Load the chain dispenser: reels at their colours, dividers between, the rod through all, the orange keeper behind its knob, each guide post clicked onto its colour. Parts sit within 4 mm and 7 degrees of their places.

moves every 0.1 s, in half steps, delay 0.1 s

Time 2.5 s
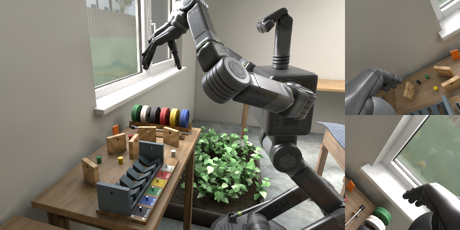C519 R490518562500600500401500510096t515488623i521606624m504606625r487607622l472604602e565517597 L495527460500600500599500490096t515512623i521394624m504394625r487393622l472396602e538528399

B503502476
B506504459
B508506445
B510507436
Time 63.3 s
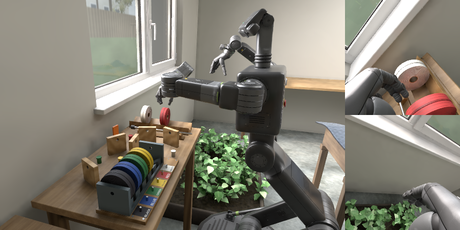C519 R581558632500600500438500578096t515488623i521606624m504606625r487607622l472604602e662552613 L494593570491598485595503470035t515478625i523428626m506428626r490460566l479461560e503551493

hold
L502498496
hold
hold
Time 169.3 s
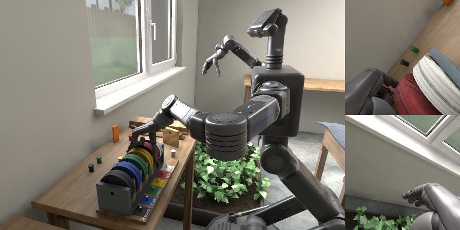C519 R568558624500600500426500567096t515488623i521606624m504606625r487607622l472604602e651553619 L474607445485596477595507470068t515511624i515399625m507456565r490458558l479463555e534556374

L500488498m500500506r500501506
L500466498m500500504r500499504
L503442510500502500500i500499500m500500503r500499503
L512426532500506500500r500500502l500499501
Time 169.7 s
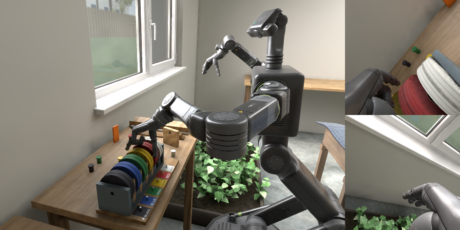C519 R568558623500600500426500567096t515488623i521606624m504606625r487607622l472604602e651553619 L475602445485596477595508469072t515512623i515394624m507456573r490460564l479462559e534555374

L524440560500510500500r500500502
L535474585500512500500e451488550
L541504602500514498500e440496567
L544516609500516498500e439502574
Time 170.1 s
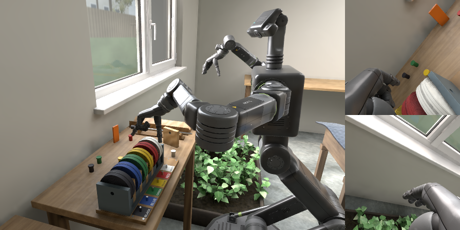C519 R568558623500600500426500567096t515488623i521606624m504606625r487607622l472604602e651553619 L480595460483596478592507462072t515512623i515394624m507457574r490460566l479461559e526553383

L544518609500518498500e443508579
L544520607502516500500e446510585
L544520607502516500500
L544520607502516498500
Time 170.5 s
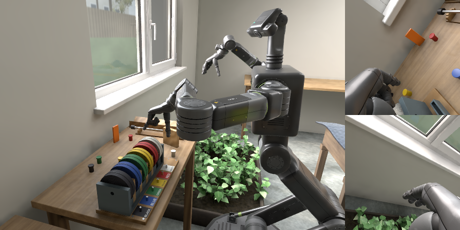C519 R568558624500600500426500567096t515488623i521606624m504606625r487607622l472604602e651553619 L488598478482596480588507453072t515512623i515395624m507457574r490460566l479461559e517554395

L542516607502516498500
L544518605500516498500e466512600
L544518603500516500500e472510599
L543516601502516500500e481510598
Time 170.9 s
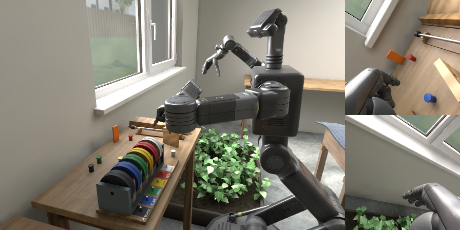C519 R568558624500600500426500567096t515488623i521606624m504606625r487607622l472604602e651553619 L497602502480597483582506443072t515512623i515395624m507457574r490460566l479461559e508557419

L536514588502514500500e488512585
L527510568502512498500e495510568
L517506541e498506542
L508504517
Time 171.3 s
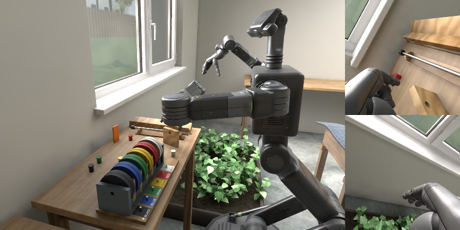C519 R568559624500600500426500567096t515488623i521606624m504606625r487607622l472604602e651553619 L503605517480597485577506437072t515512623i515395624m507457574r490460566l479461559e506559432

hold
hold
hold
L500498498
hold
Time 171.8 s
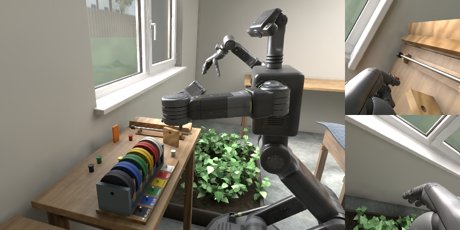C519 R568558624500600500426500567096t515488623i521606624m504606625r487607622l472604602e651552619 L503605517480597485577507437072t515512623i515395624m507457574r490460566l479461559e507559433

hold
L501498496
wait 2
L500498498
hold
L500500498
L500516498
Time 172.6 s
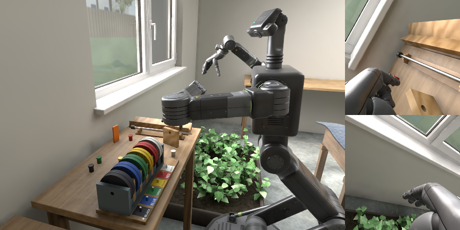C519 R568558624500600500426500567096t515488623i521606624m504606625r487607622l472604602e651552619 L504605517480597485577507437072t515512623i515395624m507457574r490460566l479461559e507559433

L500534498
L500544498
L498540498
L498524498
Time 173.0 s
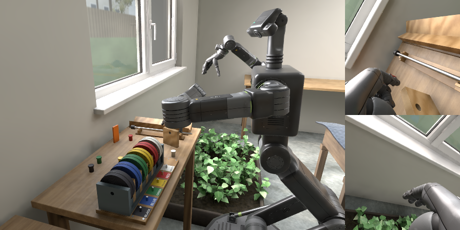C519 R568558624500600500426500567096t515488623i521606624m504606625r487607622l472604602e651552619 L504611517480597485577506437072t515512623i515395624m507457574r490460566l479461559e507564433

L500510498
hold
hold
hold
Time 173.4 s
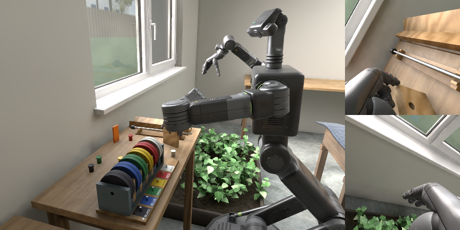C519 R568558624500600500426500567096t515488623i521606624m504606625r487607622l472604602e651552619 L503614517480597485577507437072t515512623i515395624m507457574r490460566l479461559e507565433

Lt500491501i500504501
hold
Lt500492501i500505501
Lt500494500i500508500
Lt500496501i500505502
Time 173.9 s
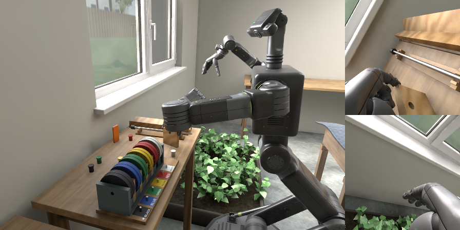C519 R568558624500600500426500567096t515488623i521606624m504606625r487607622l472604602e651552619 L504614517480597485577507437061t515504624i515399625m507457574r490460566l479461559e507565433

Lt500490501i500509502m500500498r500500498l500500499
Lt500483502i500516503m500500497r500500497l501500497
Lt501481502i501519503m500500497
Li501517502m500500497r500500497l501499497
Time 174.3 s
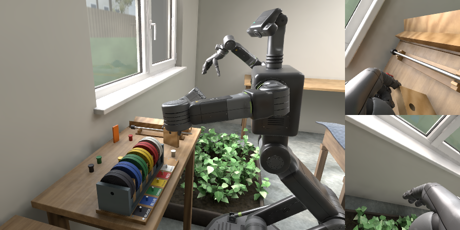C519 R568558624500600500426500567096t515488623i521606624m504606625r487607622l472604602e651552619 L503613517479597486577507437061t515506624i515402626m507457571r490460563l479461557e507565433

Lt500479502i501514502m500500497r500500497
Lm500500497l500500498
Lm500500497r500500497l500500498
hold
Lt500474501i501517502m500500497r500499497l500499498
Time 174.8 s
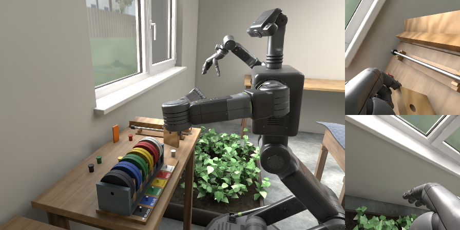C519 R568558624500600500426500567096t515488623i521606624m504606625r487607622l472604602e651552619 L503613517479597486577508437062t515506624i515402626m507456567r491460559l479460554e507565432

L501500496t501467501i501524502m500500497l500499498
L501496496t501466500i501525501r499499498
L501486496t500468500m500499498r499499499l500499499
L499472496i501525501l500499499
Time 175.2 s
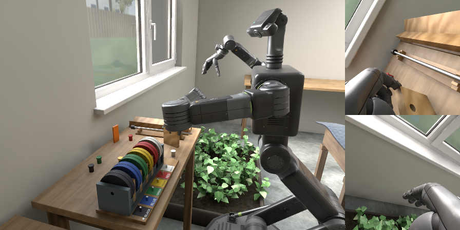C519 R568558624500600500426500567096t515488623i521606624m504606625r487607622l472604602e651552619 L504613517480597486577507437059t515504624i515403626m507456564r490459557l479459552e507564432

L494448485500498500500m500499499r500499499e495466491
L488428470500494500500t501471500i501526502r500499499e495454477
L476422442500490500500e501452452
L467428419500486500500e508460428
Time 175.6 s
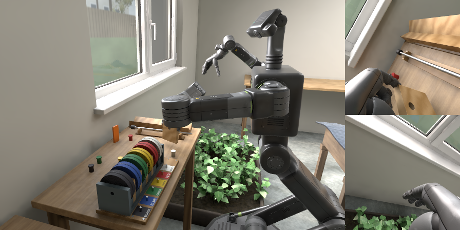C519 R568559624500600500426500567096t515488623i521606624m504606625r487607622l472604602e651553619 L502603514480597485579507439059t515502624i515403626m507455563r490458556l478458551e507557428

L461434404500484500500e514464413
L459434400500482500500e520464414
L459436402498482500500
L459434402498482500500
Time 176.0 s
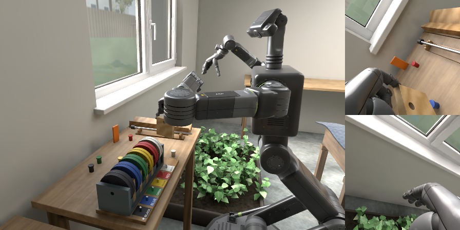C519 R568558623500600500426500567096t515488623i521606624m504606625r487607622l472604602e651553619 L496592498482597484584507446059t515502624i515402626m507455563r490457556l478458551e509552415

L459436404500484500500
L459436402500484500500
L459436402500484500500
L459440402500482500500e541476433
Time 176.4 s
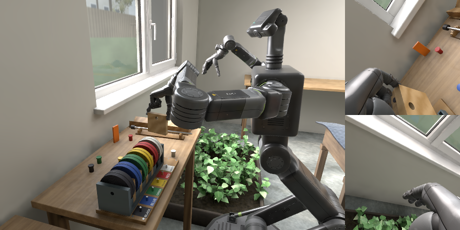C519 R568558624500600500426500567096t515488623i521606624m504606625r487607622l472604602e651553619 L487578477484597481590507457059t515502624i515402626m507455563r490457556l478458551e517546395

L459458404500482500500
L464484412500484500500
L476516438498490500500
L486534468
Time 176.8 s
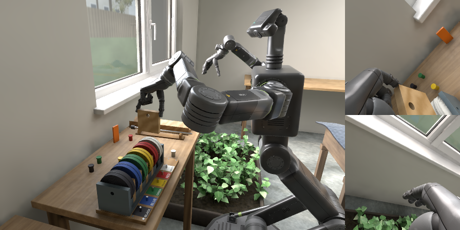C519 R568558624500600500426500567096t515488623i521606624m504606625r487607622l472604602e651553619 L480571461486597480594507467059t515502624i515402626m507455563r490457556l478458551e523545386

L495532491
hold
hold
hold
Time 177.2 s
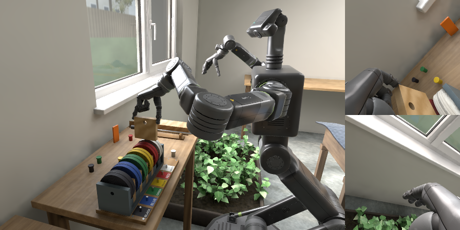C519 R568558624500600500426500567096t515488623i521606624m504606625r487607622l472604602e651553619 L478577457486597479595506468059t515502624i515402626m507455563r490457556l478458551e525547383

hold
Lt502471500r500499500l501502502
hold
hold
Ll501502502
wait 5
L500506498500498500500
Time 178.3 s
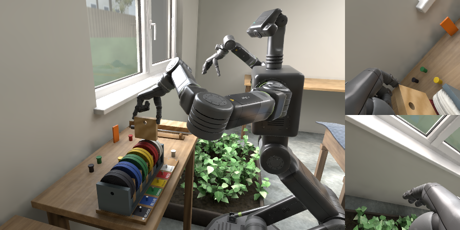C519 R568558624500600500426500567096t515488623i521606624m504606625r487607622l472604602e651553619 L479577457486597479595506468059t515502624i515402626m507455563r490457556l479462554e525547384

L500516498498496500500
L500534498
L500546500
L500560498500500498500
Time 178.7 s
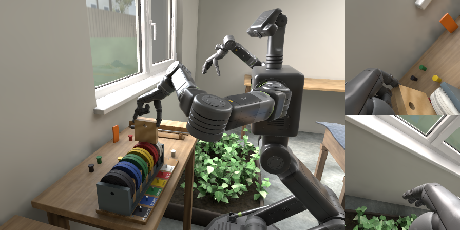C519 R568558624500600500426500567096t515488623i521606624m504606625r487607622l472604602e651553619 L479582457487597478595506470059t515502624i515402626m507455563r490457556l479462554e525550384

L498566498
L498564498
L500556500e502516498
L500548500
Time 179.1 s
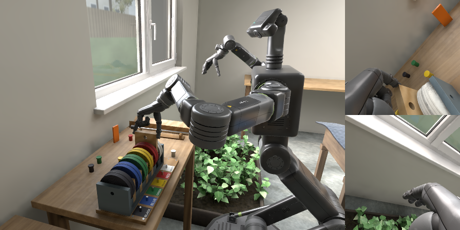C519 R568558624500600500426500567096t515488623i521606624m504606625r487607622l472604602e651553619 L478593457488597478595505470059t515502624i515402626m507455563r490457556l479462554e526553383

L500540500
L500524500
L500508498
hold
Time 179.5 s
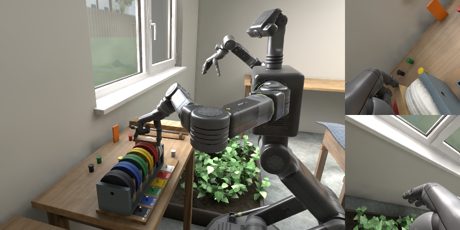C519 R568558624500600500426500567096t515488623i521606624m504606625r487607622l472604602e651553619 L478600457488597478595505470059t515502624i515403626m507455563r490457556l479462554e526556383

hold
hold
L500500500
L500504500
L500506498
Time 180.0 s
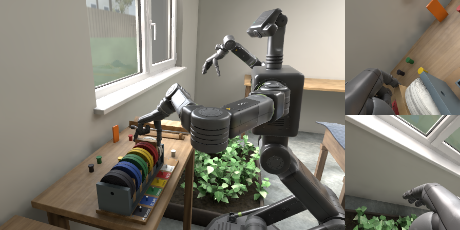C519 R568558624500600500426500567096t515488623i521606624m504606625r487607622l472604602e651553619 L479600457488597478595505470059t515502624i515403626m507455563r490457556l479462554e526556383

L500506498500500502500
L500506498
L500506500
L500508500
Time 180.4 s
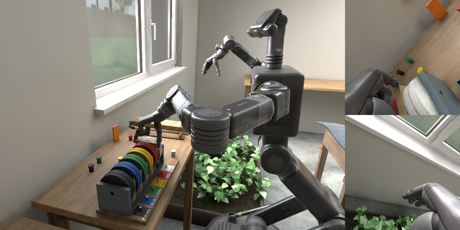C519 R568558624500600500426500567096t515488623i521606624m504606625r487607622l472604602e651553619 L479601457487597478595506470059t515502624i515402626m507455563r490457556l479462554e526556382

L500498498
hold
hold
hold
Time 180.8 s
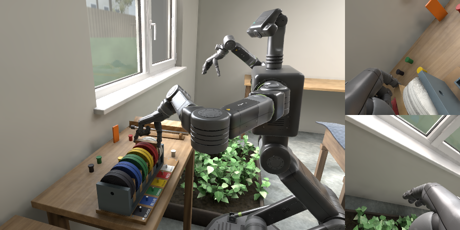C519 R568558624500600500426500567096t515488623i521606624m504606625r487607622l472604602e651553619 L479601457487597477595506470059t515502624i515402626m507455563r490457556l479462554e526557383

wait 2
L500494500
L500492500
L498492500
hold
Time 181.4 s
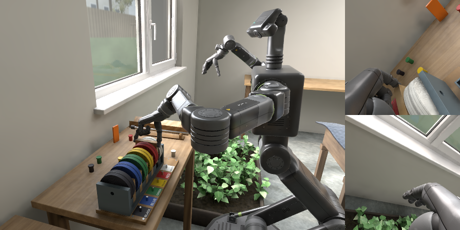C519 R568558624500600500426500567096t515488623i521606624m504606625r487607622l472604602e651553619 L479601457487597478595506470059t515502624i515402626m507455563r490457556l479462554e526556383

hold
L500498498
hold
L500500498
L500502500
L500506500
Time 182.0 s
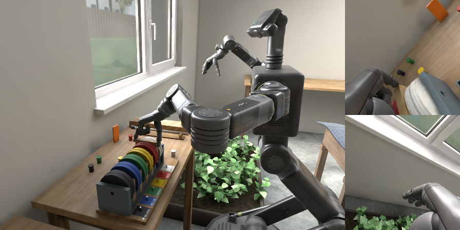C519 R568558624500600500426500567096t515488623i521606624m504606625r487607622l472604602e651553619 L479601457487597478595506470059t515502624i515402626m507455563r490457556l479462554e526556382

L500506500
L500506498
L500506498
L500508498
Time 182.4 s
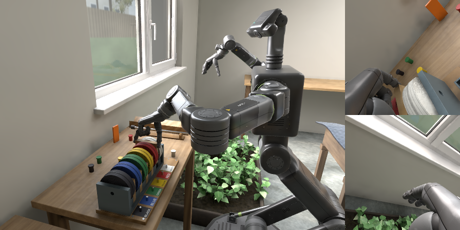C519 R568558624500600500426500567096t515488623i521606624m504606625r487607622l472604602e651553619 L479602457487597478595506470059t515502624i515402626m507455563r490457556l479462554e526557383

L500510500
L498510500
L500510500
L500510498
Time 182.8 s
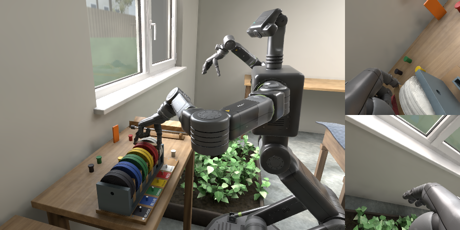C519 R568558624500600500426500567096t515488623i521606624m504606625r487607622l472604602e651553619 L479604457487597478595506470059t515502624i515402626m507455563r490457556l479462554e526558383

L500510498
L498510498
L498510500
L500508500
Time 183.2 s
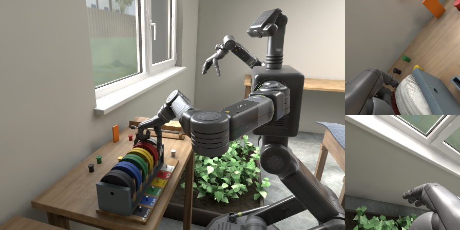C519 R568558624500600500426500567096t515488623i521606624m504606625r487607622l472604602e651553619 L479607457487597478595506470059t515502624i515402626m507455563r490457556l479462554e526559383

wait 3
Lt501478501i501520502
Lt500493501i500507501
Lt500501500i500499500
hold
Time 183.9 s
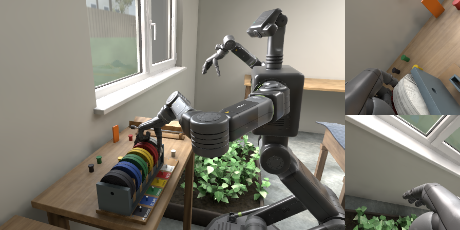C519 R568558624500600500426500567096t515488623i521606624m504606625r487607622l472604602e651553619 L479607457487597478595506470060t515504624i515402625m507455563r490457556l479462554e526559383

Lt500501500i500498500
Lt500501500i500499500
L500498498t500506499i500496499m500500502r500501501l500500501
Lt500507499i500496499m500501506r500500503l500500503
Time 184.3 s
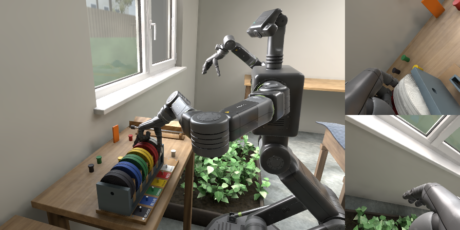C519 R568558624500600500426500567096t515488623i521606624m504606625r487607622l472604602e651553619 L479607457487597478595506470065t515507624i515398625m507455563r490457557l479462554e526559383

Li500496499m500502507r500501504
L500488500m500501507l500500503
L500470500m500500505r500503504l500499503
L500448500m500499504r500502504l500500502
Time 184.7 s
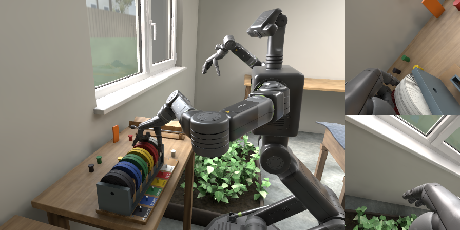C519 R568558624500600500426500567096t515488623i521606624m504606625r487607622l472604602e651553619 L479605457487597478595506470072t515512623i515395624m507457572r490459561l479461558e526558383

L500432498r500501505l500500501
L498432498r500500502
L498444498r500500502
L498464500
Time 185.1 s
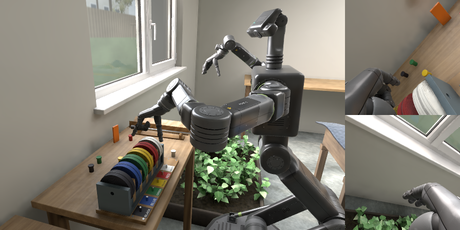C519 R568558624500600500426500567096t515488623i521606624m504606625r487607622l472604602e651553619 L479593457487597478595506470072t515512623i515394624m507456574r490460565l478461559e526554383

Le498486502
hold
hold
hold
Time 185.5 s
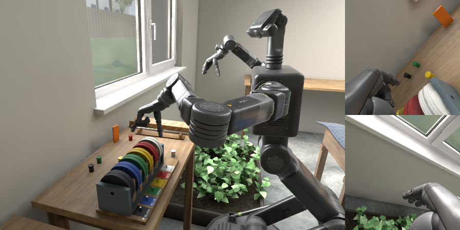C519 R568558624500600500426500567096t515488623i521606624m504606625r487607622l472604602e651553619 L479591457487597478595506470072t515512623i515394624m507456574r490460566l478461559e525552383

L500498498
Li502500500m499501505
Li504500500m498494525
Li507499500m498469545
Li506499501m496443542
Lm501447523
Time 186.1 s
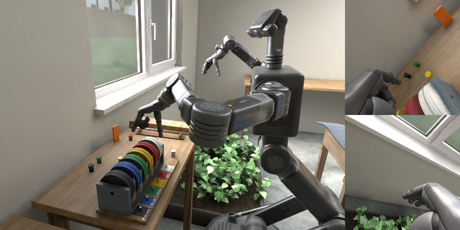C519 R568558624500600500426500567096t515488623i521606624m504606625r487607622l472604602e651553619 L479591457487597478595506470076t515512623i520394624m504449603r490460566l478461559e526552383

Lm504471504
Lm503488499
Li501499500
L500498500t500497501i501504501m500504500
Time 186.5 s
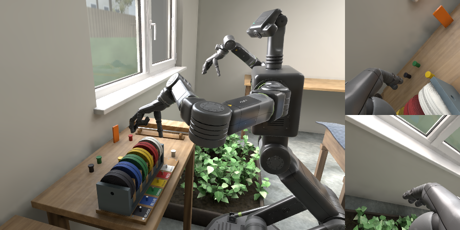C519 R568558624500600500426500567096t515488623i521606624m504606625r487607622l472604602e651553619 L479591457487597478595506470096t515512623i523395625m506395625r490460566l478461559e526552383

L501488508502494498500t500492501i500510501m500512500
L499480520504486499500t500489501i500513500m500512500
L501490536508474497500t500488500i500511499m500512500
L501510551509466495500t500489500i500510500m500512500
